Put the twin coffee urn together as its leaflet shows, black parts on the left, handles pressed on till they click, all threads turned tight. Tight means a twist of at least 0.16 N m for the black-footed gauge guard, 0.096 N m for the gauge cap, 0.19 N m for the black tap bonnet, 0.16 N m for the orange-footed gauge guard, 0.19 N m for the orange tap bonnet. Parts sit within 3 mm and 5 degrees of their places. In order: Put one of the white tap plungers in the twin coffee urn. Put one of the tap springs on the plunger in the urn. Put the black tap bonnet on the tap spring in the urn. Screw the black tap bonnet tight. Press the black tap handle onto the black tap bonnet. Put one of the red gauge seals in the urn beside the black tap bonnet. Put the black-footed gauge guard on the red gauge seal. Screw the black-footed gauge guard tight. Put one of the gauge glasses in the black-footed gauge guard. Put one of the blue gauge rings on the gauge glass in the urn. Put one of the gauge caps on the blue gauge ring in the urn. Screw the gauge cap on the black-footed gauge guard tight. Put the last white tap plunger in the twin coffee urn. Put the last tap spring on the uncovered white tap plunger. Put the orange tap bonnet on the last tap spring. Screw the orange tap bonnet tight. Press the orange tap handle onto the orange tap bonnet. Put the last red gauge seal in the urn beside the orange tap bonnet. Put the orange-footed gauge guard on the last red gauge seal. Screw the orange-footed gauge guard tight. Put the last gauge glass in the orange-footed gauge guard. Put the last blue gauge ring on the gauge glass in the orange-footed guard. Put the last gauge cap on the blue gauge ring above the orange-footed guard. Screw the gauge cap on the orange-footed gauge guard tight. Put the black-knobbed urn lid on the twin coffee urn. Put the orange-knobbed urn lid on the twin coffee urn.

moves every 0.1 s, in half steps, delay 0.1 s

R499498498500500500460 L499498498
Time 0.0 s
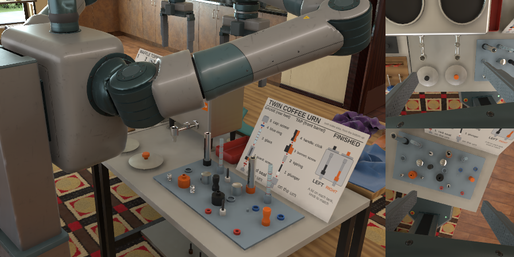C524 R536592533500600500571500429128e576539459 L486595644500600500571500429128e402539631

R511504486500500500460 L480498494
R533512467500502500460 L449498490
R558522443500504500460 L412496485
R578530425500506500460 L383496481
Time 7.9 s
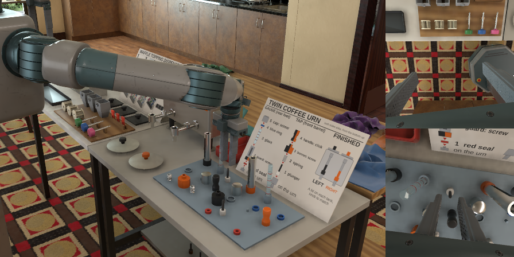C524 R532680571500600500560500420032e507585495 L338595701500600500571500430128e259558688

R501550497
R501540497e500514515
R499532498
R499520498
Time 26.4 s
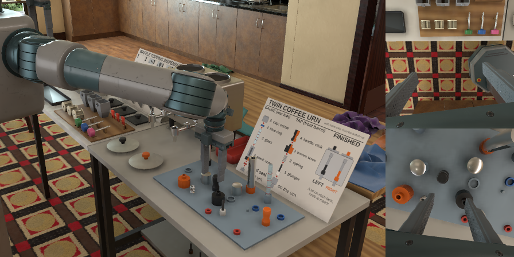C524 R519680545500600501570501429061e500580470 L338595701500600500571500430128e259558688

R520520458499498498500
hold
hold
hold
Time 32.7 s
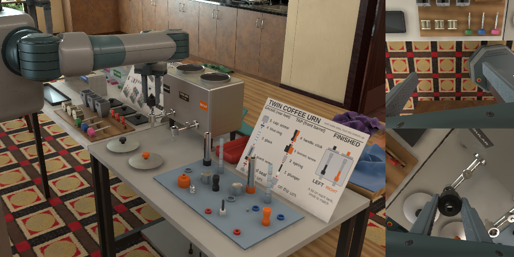C524 R457658663500600500595500470042e485578583 L338595702500600500571500430128e259557688

R498506496
R498516496
R500526496
R500532496
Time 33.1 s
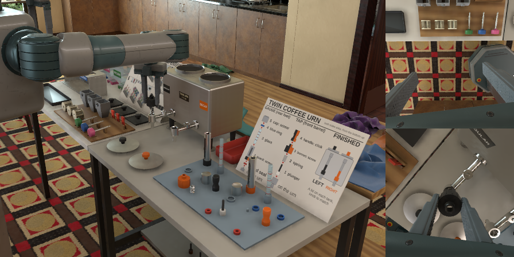C524 R457659663500600500595500470042e485579583 L337595702500600500571500430128e259557688

R500540496
R501546497
R501544497502498499500
R499534498
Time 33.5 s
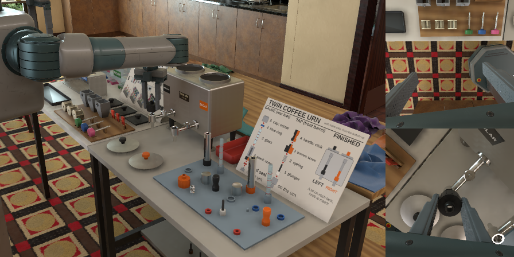C524 R457665663500600500595500469042e484582583 L337595702500600500571500430128e259557688

R499518498
hold
hold
hold
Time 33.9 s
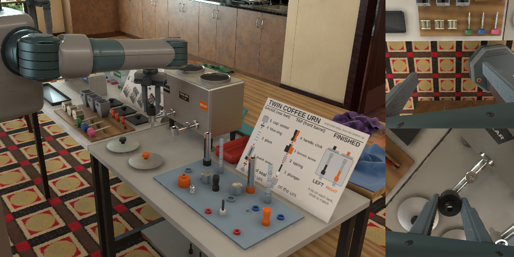C524 R457668663500600501595500470042e484584583 L337595701500600500571500430128e259557688

R498506496
R498502496
R498496496
R497492499
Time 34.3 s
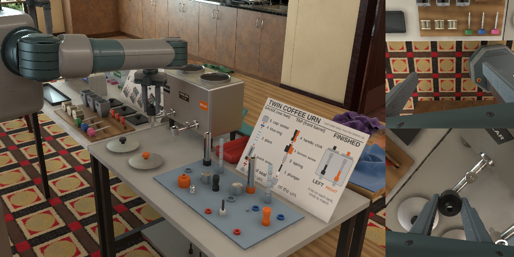C524 R457668663500600501595500470042e484584583 L337595702500600500571500430128e259557688

hold
hold
hold
hold
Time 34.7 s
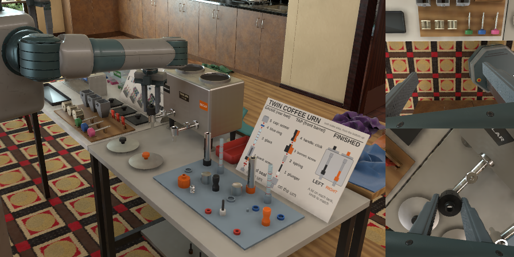C524 R457668664500600501595500470042e484584583 L338595702500600500571500430128e259557688

hold
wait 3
R502498495
hold
hold
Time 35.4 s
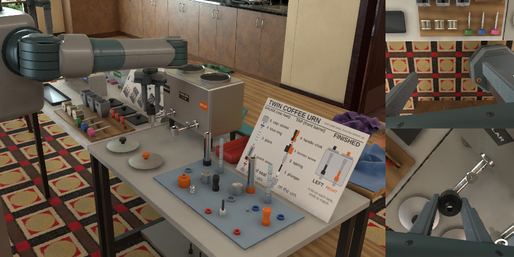C524 R457668663500600501596500470042e484584583 L337595702500600500571500430128e259557688

hold
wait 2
R502498499
R504498500
R504498500
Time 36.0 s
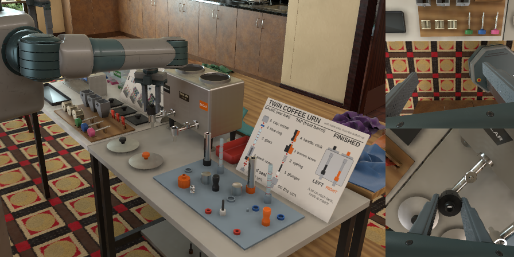C524 R457668663500600501595500470042e484584583 L337595702500600500571500430128e259557688

hold
R502502499
R501504497
R501506497
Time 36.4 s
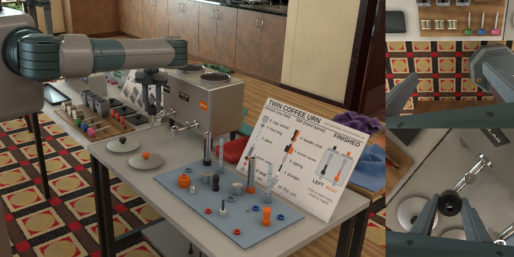C524 R458668664500600501596500470042e484584583 L337595702500600500571500430128e259557688

hold
R498502496
hold
R496498495
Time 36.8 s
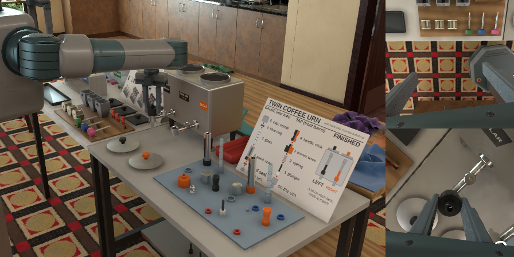C524 R458669664500600501595500470042e484584583 L337595702500600500571500430128e259557688

R495498494
hold
R498500495
R498502496
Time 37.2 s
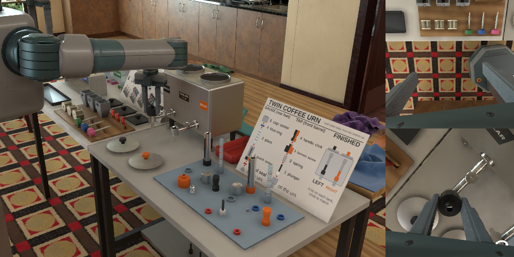C524 R457669663500600501595500470042e484584583 L337595702500600500571500430128e259557688

hold
R499502498
R500502496
hold
